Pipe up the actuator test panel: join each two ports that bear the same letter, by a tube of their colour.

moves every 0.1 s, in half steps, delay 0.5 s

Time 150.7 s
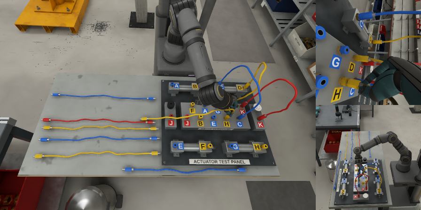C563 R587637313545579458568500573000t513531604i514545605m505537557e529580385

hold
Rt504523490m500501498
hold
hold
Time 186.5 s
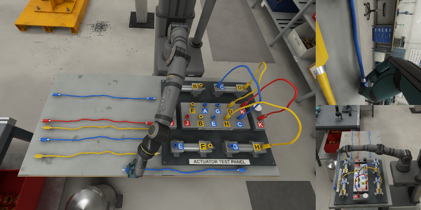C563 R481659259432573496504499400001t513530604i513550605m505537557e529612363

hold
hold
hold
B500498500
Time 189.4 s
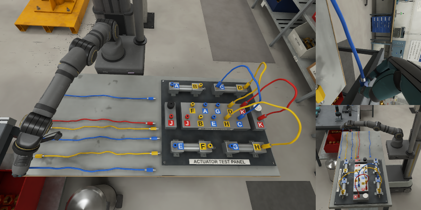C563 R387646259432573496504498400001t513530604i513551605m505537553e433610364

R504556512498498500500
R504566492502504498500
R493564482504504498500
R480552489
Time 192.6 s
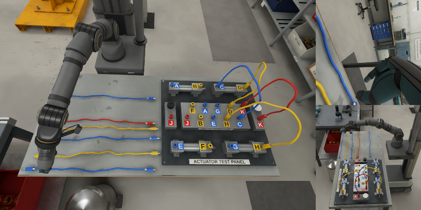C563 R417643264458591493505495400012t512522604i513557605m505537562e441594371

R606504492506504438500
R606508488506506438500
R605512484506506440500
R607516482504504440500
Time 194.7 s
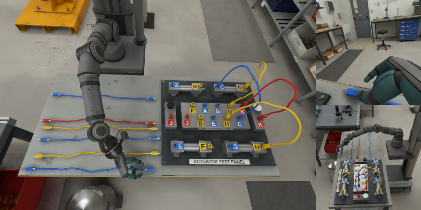C563 R494654259579561496495500400012t512522604i513557605m505537562e440612363

R524518501
R510508500
hold
hold
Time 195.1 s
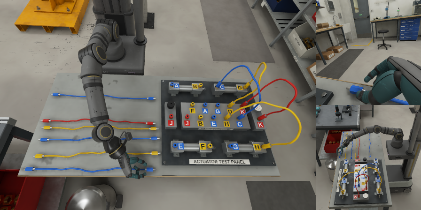C563 R498658259579561496495500400012t512522604i513557605m505537562e442615362

Rt500503500i500497500
Rt500505500i500495500
Ri500495500
Rt500504500i500494500
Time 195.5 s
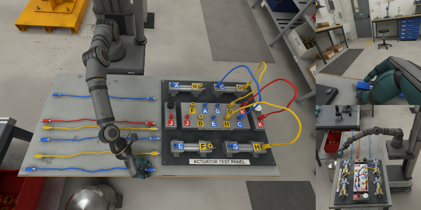C563 R502661259579561496495500400012t513522604i513557605m505537562e444617361

Rt500504500i501494500
Rt500501500i500498500
Rt501510497i502489496m500500499
Rt502520492i504480491m500500497
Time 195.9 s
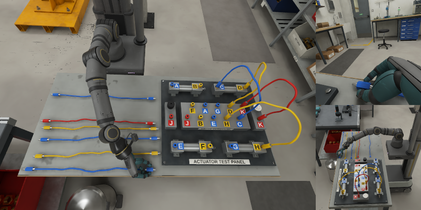C563 R502661259579561496495500400006t513526604i513553606m505537562e444617361

R500496500t503527487i505474486
R500490500m500500497
R500478500t503527487i506474486m500500497
R498454500i505474486
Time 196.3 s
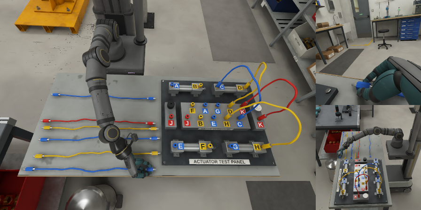C563 R501661259579561496495500400003t513527605i513550606m505537562e444617361

R498430500m500500497
R498424500
R498436500
R500460502m500500498
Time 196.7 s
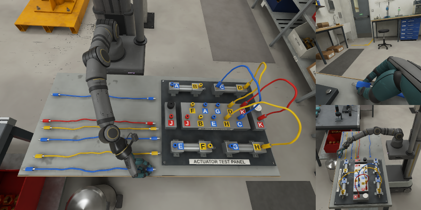C563 R502659259579562496495500400002t513529604i513549605m505537558e445616362

hold
hold
R498498500m500501498
hold
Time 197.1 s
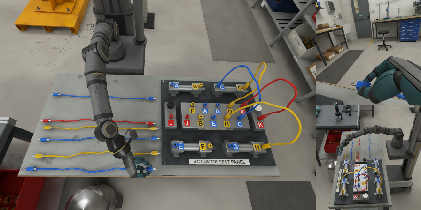C563 R501648259579561496495500400002t513529604i514549605m505537556e446612363

R498496502498498500500
R500484510498494508500
R503470524497488516500
R506456548495482528500
R507454572493478536500
R507452594490476544500
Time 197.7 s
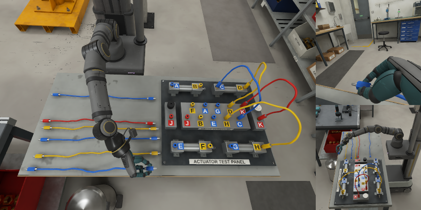C563 R501646259579561496495500400002t513529604i514549605m505538553e446610363

R508454606488474548500
R508458610486472549500
R508462608484468549500
R506466604482466547500
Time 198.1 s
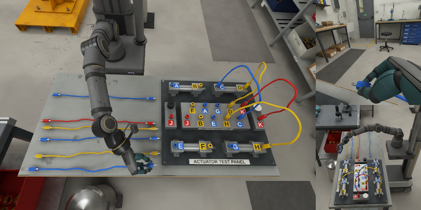C563 R502641264572570500503498400002t513529604i514549605m505538553e446601367

R504470602482462547500
R501476596482460545500
R501480590480456543500
R499486580479452539500
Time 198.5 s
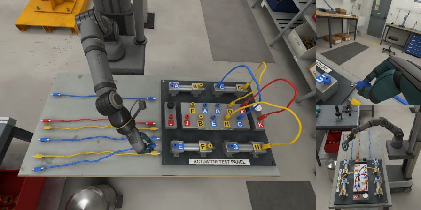C563 R503634283549587503519492402002t513529604i514549605m505538553e446583381

R497490574477450537500
R494496568477448533500
R494498564475446531500
R494500558475444527500
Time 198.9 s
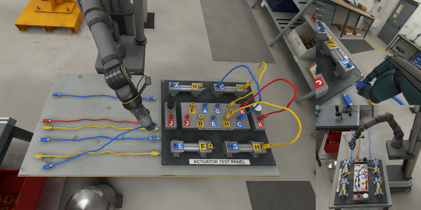C563 R503629300523597500543490411002t513529604i514549605m505538553e447573395

R492502552473444525500
R492504546471442521500
R491504540469442519500
R491504536467440515500
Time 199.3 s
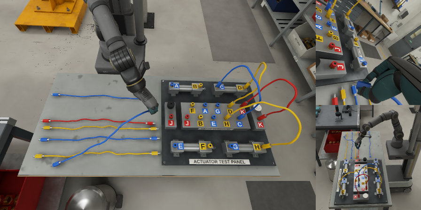C563 R502628313503599489570490430002t513529604i514549605m505538553e445569405

R491504532466440511500
R489506528466440507500
R491506522466442503500
R493506516468448501500
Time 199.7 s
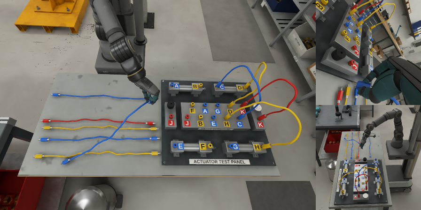C563 R501629322495596471591493459002t513529604i514549605m505538553e445566413

R492504510472454497500
R494502508476464497500
R494502504482472497500
R496502502488482498500
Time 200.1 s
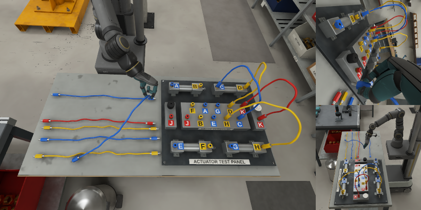C563 R499629327503587452600494496002t513529604i514549605m505538553e445566418

R498500500
hold
hold
hold
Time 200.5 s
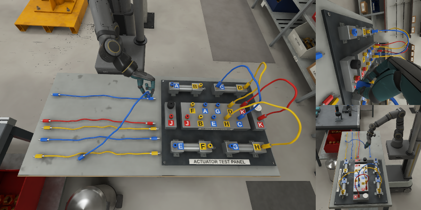C563 R499630329519578440597494523002t513529604i514549605m505538553e445566419

hold
B500503500
B500510500
B500521499
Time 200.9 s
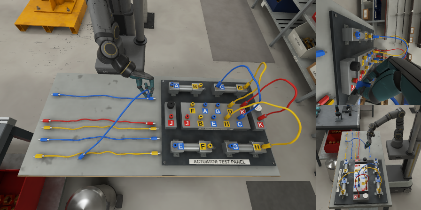C563 R499630329522576439596495529002t513529604i514549605m505538553e444566418

B500533499
B500544499
B500553499
B500560498
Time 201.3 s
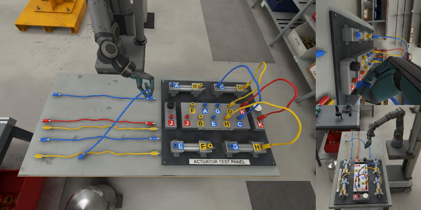C563 R499630329523576439596495529002t513529604i514549605m505538553e446566418

B501565498
B501567498
B500568499
B500567499
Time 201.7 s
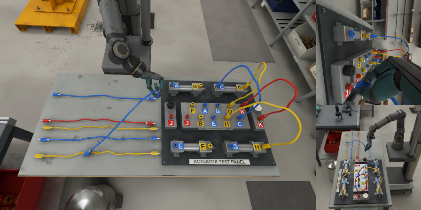C563 R514630329522576439596495528002t513529604i514549605m505538553e463566418

Rt504527487 B500563498
B500557498
B500550499
B501542499
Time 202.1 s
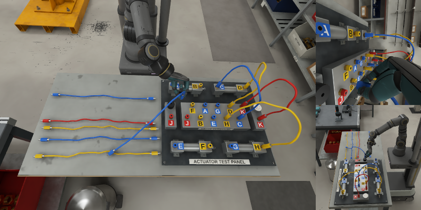C563 R541630328522576439596495528002t513529604i514549605m505538553e491566418

B501531499
B500520499
hold
hold
